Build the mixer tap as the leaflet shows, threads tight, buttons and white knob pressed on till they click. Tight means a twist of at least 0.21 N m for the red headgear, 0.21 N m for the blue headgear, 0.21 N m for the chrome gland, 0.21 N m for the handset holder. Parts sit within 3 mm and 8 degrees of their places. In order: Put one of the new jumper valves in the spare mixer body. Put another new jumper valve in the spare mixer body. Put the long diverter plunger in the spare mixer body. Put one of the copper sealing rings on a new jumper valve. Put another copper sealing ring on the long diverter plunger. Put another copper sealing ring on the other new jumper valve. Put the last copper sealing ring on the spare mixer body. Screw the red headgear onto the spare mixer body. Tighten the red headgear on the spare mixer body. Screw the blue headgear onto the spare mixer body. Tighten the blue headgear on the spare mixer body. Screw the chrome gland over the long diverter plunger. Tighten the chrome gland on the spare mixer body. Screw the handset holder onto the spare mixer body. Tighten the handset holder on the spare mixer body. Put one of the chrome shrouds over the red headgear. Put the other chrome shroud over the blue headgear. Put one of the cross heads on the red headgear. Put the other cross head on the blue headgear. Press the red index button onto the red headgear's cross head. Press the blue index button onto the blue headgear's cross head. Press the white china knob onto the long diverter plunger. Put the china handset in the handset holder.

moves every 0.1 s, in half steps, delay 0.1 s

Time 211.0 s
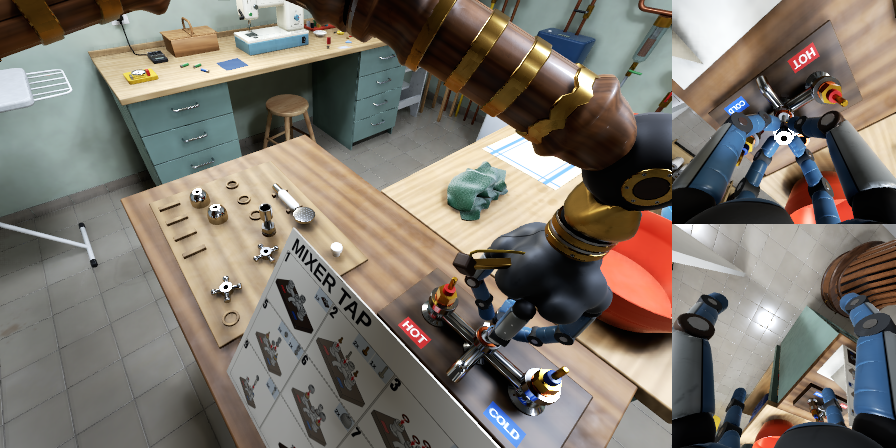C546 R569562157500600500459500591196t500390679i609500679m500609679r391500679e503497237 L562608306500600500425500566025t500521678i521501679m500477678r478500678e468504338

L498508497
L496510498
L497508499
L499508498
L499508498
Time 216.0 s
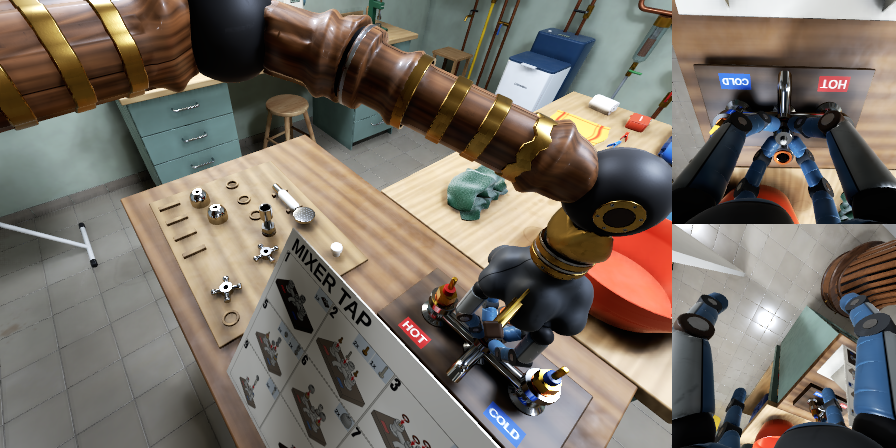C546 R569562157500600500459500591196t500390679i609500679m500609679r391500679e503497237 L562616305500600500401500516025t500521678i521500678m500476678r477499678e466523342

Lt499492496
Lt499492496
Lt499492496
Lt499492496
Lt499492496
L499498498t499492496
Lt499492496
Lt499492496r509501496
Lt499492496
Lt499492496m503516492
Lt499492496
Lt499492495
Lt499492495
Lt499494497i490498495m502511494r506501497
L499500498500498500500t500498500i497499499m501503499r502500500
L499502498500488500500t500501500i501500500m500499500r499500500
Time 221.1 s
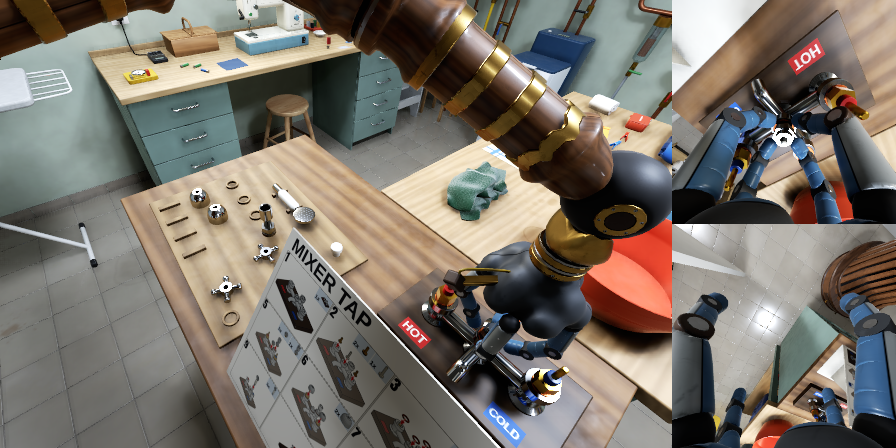C546 R569562157500600500459500591196t500390679i609500679m500609679r391500679e503497237 L562617305500600500424500565038t500529678i529500678m500471678r471500679e471502334

hold
hold
Lt500501500
L499498498500502500500t500497500i496500500m500504500r505500500
L499498498500504500500
L499498498500508500500i496500500m500504500r505500500
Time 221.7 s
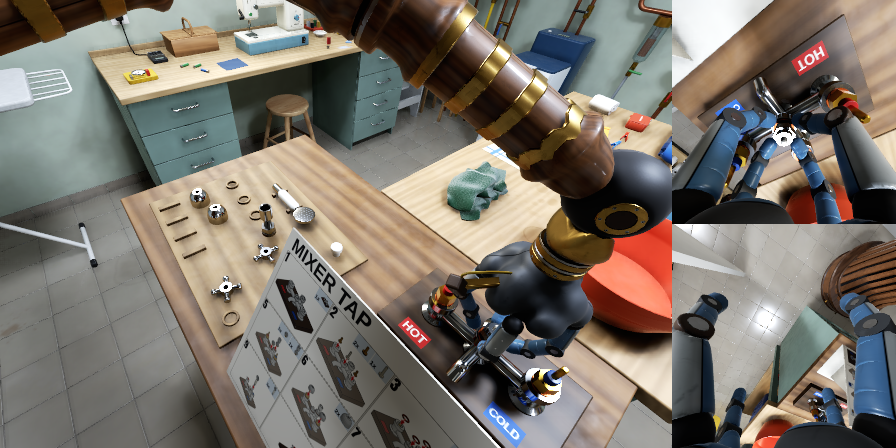C546 R569562157500600500459500591196t500390679i609500679m500609679r391500679e503497237 L562616305500600500423500563038t500529678i529500678m500472679r472500679e471502334

L499498498500516500500t500497501i496500500m500505500r505500500
L498498497500546500500t500497501i496500500r500501500
L496498498502578499500t500496500i501500500m500505500r499500499
L497500499502592499500t500495500m500505500
L499500498500594500500t500497500m500500499
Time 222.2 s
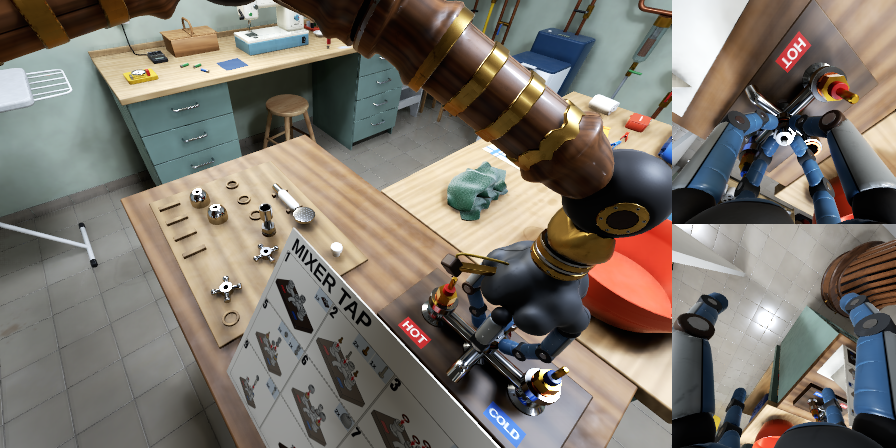C546 R569562157500600500459500591196t500390679i609500679m500609679r391500679e503497237 L562616305500600500450500587027t500523679i525500679m500477679r474501679e470504335

L499500498500594500500t500497498i493500498m501506497r506500498
L499500498500594500500t500494496i488500496m501511494r511500496
L498500497500594500500t500491494i485500493m501515492r514500493
L498498497500592500500t500491495i487500494m502515492r513500494
L499498498500592500500i488500494m502514493
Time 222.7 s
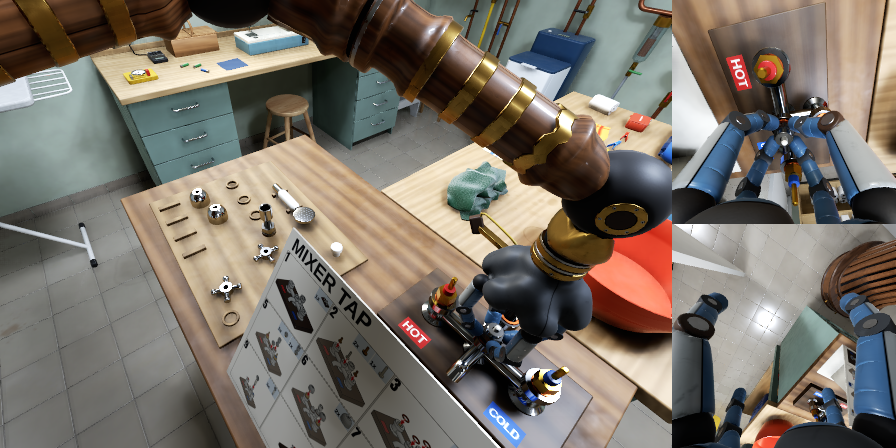C546 R569562157500600500459500591196t500390679i609500679m500609679r391500679e503497237 L562617305500600500539500592024t500522679i523500678m499478679r477500678e469509338

L499498498502594499500
L498498497502594499500e499532505
L498498497500594500500e496548509
L499498498500594500500
L497498499500594500500
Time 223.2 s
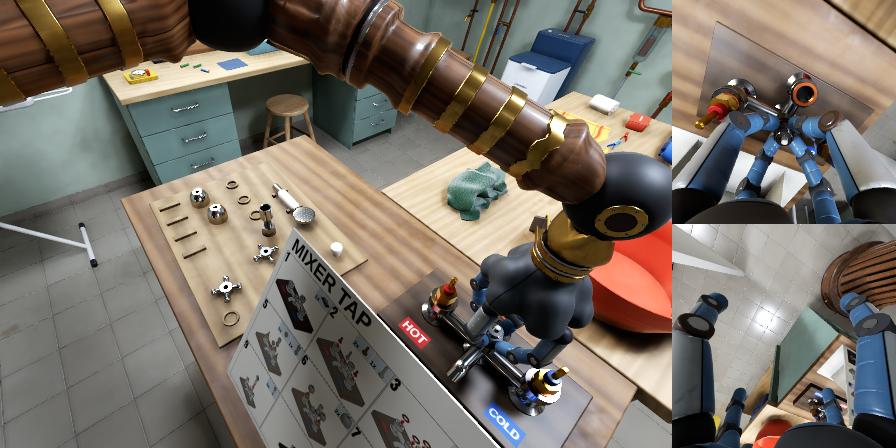C546 R569562157500600500459500591196t500390679i609500679m500609679r391500679e503497237 L562617305500600500597500526024t500522678i523500678m499479679r477500678e468516340

L497498499500594500500
L499498498500592500500
L499498498500592500500i488499494m503513493r512499494
L499498498500594500500
L499498498500594500500
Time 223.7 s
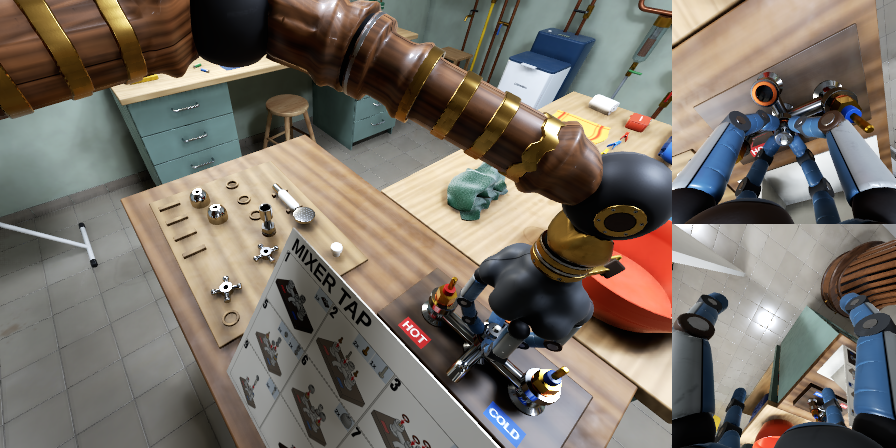C546 R569562157500600500459500591196t500390679i609500679m500609679r391500679e503497237 L562617305500600500579500439024t500522678i523500678m499479679r477500678e467519341

L499498498500594500500
L499498498500594500500
L497498499500594500500
L497498499500594500500
L499498498500592500500
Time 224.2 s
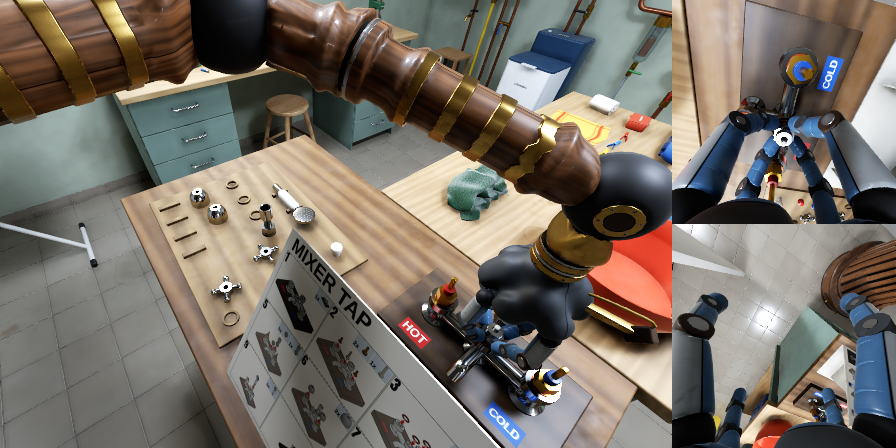C546 R569562157500600500459500591196t500390679i609500679m500609679r391500679e503497237 L562617305500600500500500400024t500522678i523500678m499479679r477500678e467521341

L499498498500592500500
L499498498500594500500m504513493r512500494
L499498498500594500500
L499498498500594500500
L499498498500594500500
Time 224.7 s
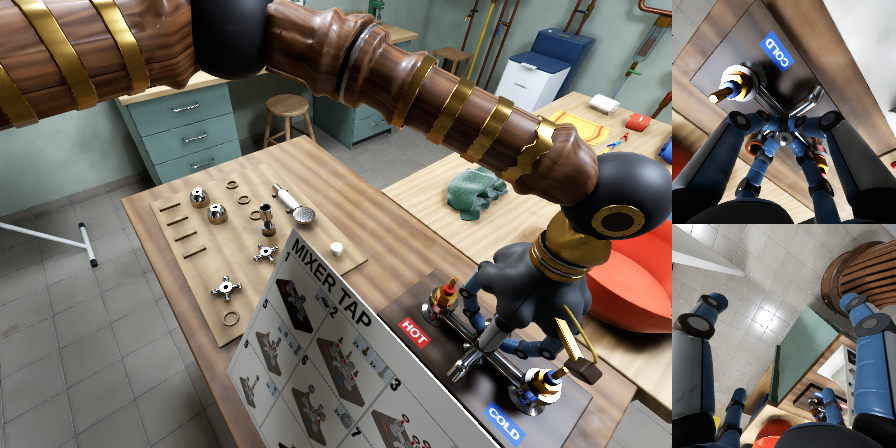C546 R569562157500600500459500591196t500390679i609500679m500609679r391500679e503497237 L562617305500600500421500439024t500522678i523500678m499479679r477500678e466523342

L497498499500594500500
L497498499500592500500
L498498497500570500500
L498498497500534500500
hold
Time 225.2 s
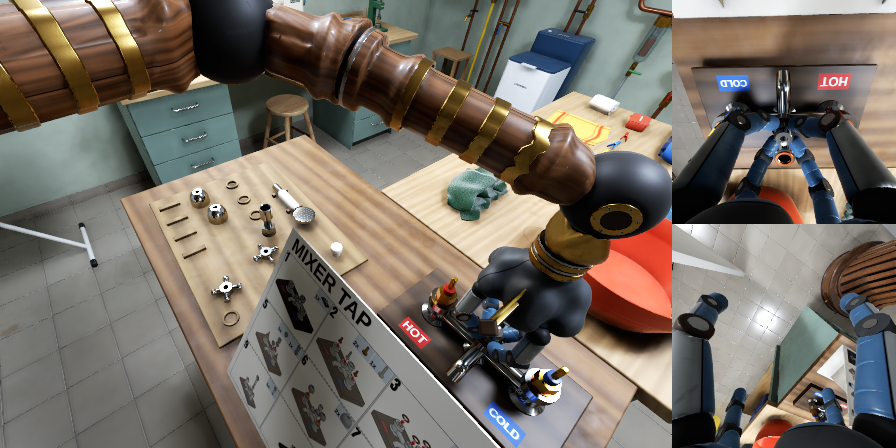C546 R569562157500600500459500591196t500390679i609500679m500609679r391500679e503497237 L562617305500600500402500518024t500522678i523500678m499478679r477500678e466524342

Lt499493497i490498495m504511495r510500496
Lt499495498i492498496m504509496r508500497
hold
Lm504510495r508501496
hold
Lt500496498i493498497m503507497r506501497
L499498498500498500500t500499499i498499499m501503499r502500499
L499498498500490500500t500501500i501500500m500499500r499500500
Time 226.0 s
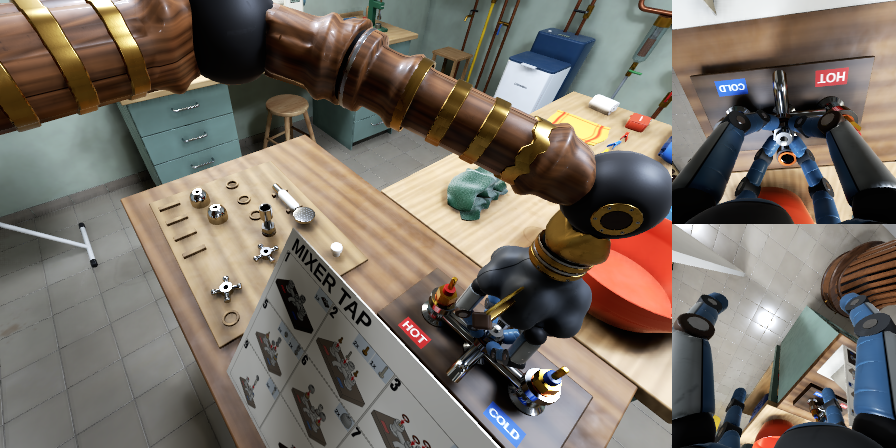C546 R569562157500600500459500591196t500390679i609500679m500609679r391500679e503497237 L562617305500600500402500522025t500522679i523500679m500478679r477500678e466524342

L498498497500458500500t500501500i501500500m500499500r499500500
L498498497500424500500t500502500i502499500m500498500r498500500
L497498499500412500500t500502500i502499500m500497500r498500500
L497498499500410500500t500505500i505500500m500494500r496501500
L499498498500410500500i503500500
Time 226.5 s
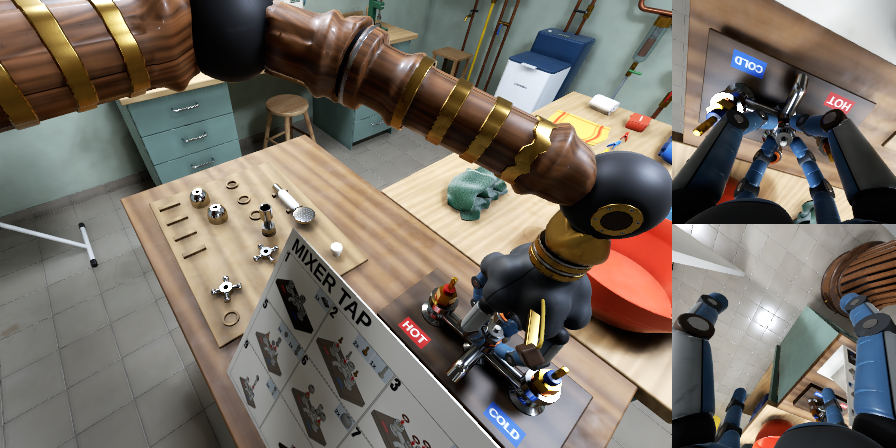C546 R569562157500600500459500591196t500390679i609500679m500609679r391500679e503497237 L562617305500600500406500465031t500525679i526500679m500475679r474500679e466523342

L499498498500410500500r498500500
L499496498500410500500
L499496498500410500500
L499498498502410499500
L498498497502410499500
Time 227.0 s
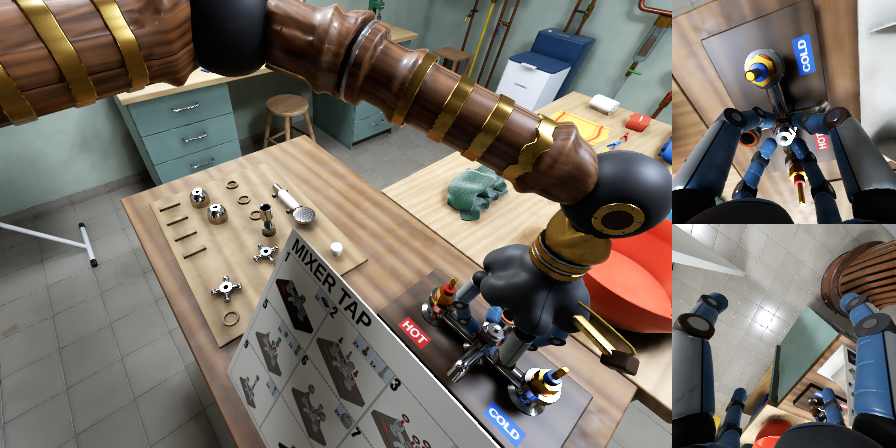C546 R569562157500600500459500591196t500390679i609500679m500609679r391500679e503497237 L562617306500600500468500405039t500529679i529500679m500470679r471500679e466522342

L498498497500410500500
L499498498500410500500
L499498498500412500500
L498498497500412500500
L496498498500410500500e502504496
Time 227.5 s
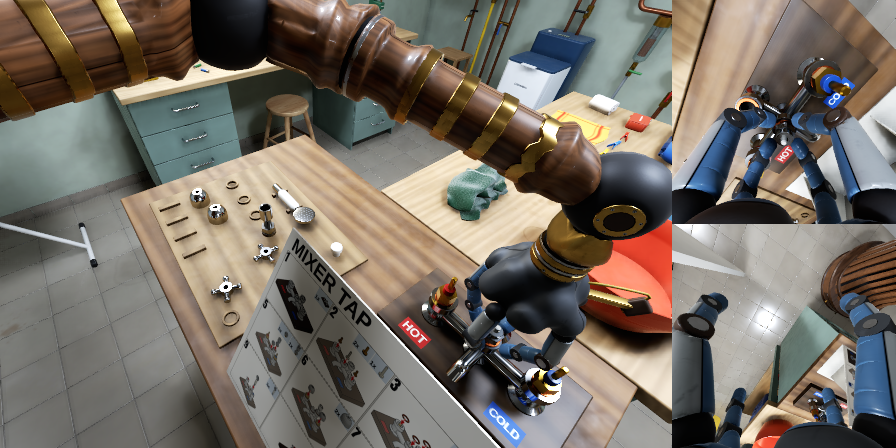C546 R569562157500600500459500591196t500390679i609500679m500609679r391500679e503497237 L562617306500600500545500411039t500529679i529500679m500470679r471500679e467520341

L497496499500410500500
L499496498500410500500
L499496498502410499500
L498500497502408499500
L498498497500406500500
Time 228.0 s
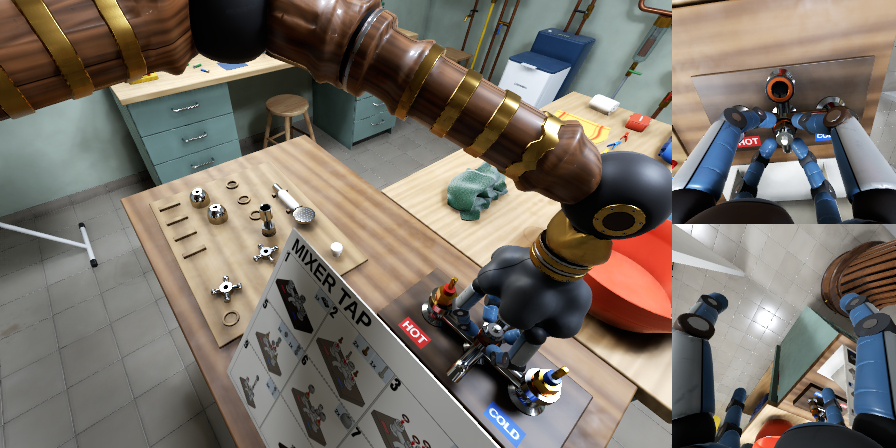C546 R569562157500600500459500591196t500390679i609500679m500609679r391500679e503498237 L562617306500600500599500487039t500529679i529500679m500470679r471500679e467518340

L499498498500406500500
L497498499500406500500e511490491
L497498499500406500500
L499498498500406500500
L498500497500406500500
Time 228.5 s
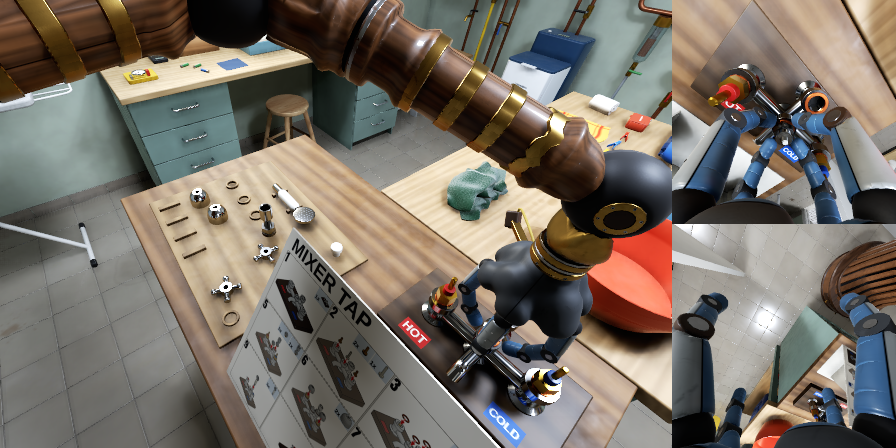C546 R569562157500600500459500591196t500390679i609500679m500609679r391500679e504497237 L562617306500600500571500571039t500529679i529500679m500470679r471500679e468514340

L499496498500406500500
L499496498500406500500
L499498498500406500500
L498498497500406500500
L498496497500406500500e512484486
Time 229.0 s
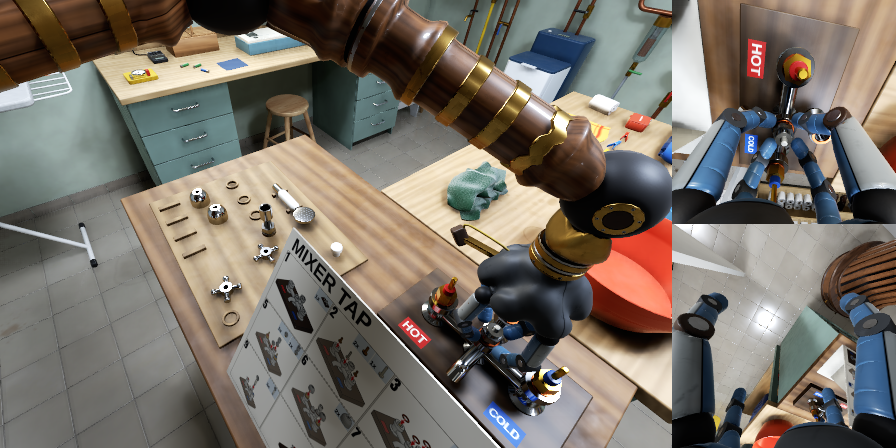C546 R569562157500600500459500591196t500390679i609500679m500609679r391500679e503497237 L562617306500600499486501599039t500529679i529500679m500470679r471500679e469510338

L497496499500406500500e515476482
L499498498500408500500
L499498498500436500500
L498498497500474500500
hold
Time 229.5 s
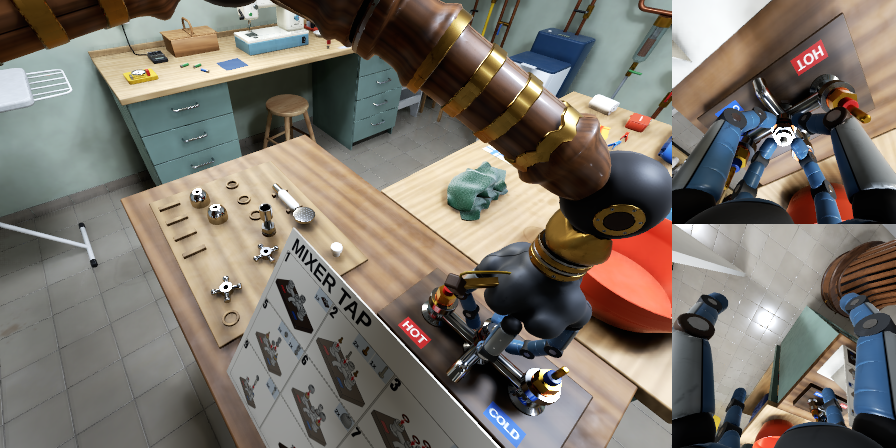C546 R569562157500600500459500591196t500390679i609500679m500609679r391500679e503497237 L562617305500600500422500563039t500529679i529500679m500470679r471500679e470504335

L497498499
hold
hold
L499498498500502500500t500499500i499500500m500502500r501500500
L499498498500504500500t500495500i495500500m500506500r505500500
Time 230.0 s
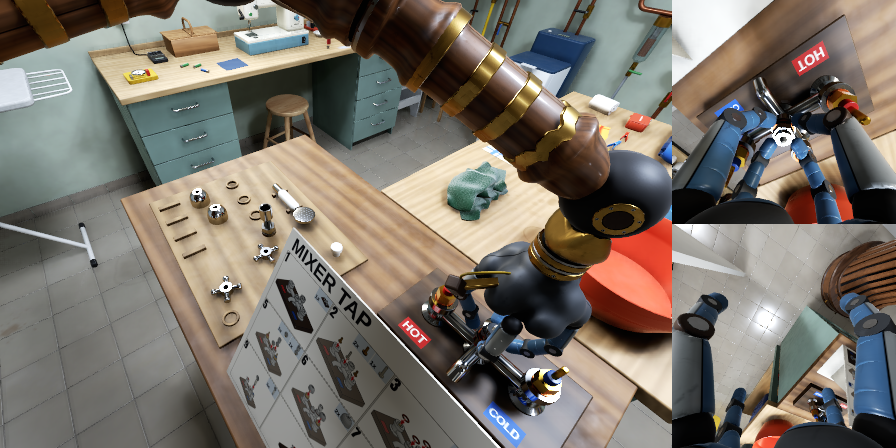C546 R569562157500600500459500591196t500390679i609500679m500609679r391500679e503497237 L562617306500600500422500563039t500529679i529500679m500470679r471500679e470504335

L498498497500508500500t500495500
L498498497500516500500t500495500i495500500m500506499r505500500
L499498498500546500500t500495500i495500500m500507499r505500500
L499498498500578500500t500499500i495500500m500502499r505500500
L496498498500594500500t500498499i496501498m501504498r504500498e493566520
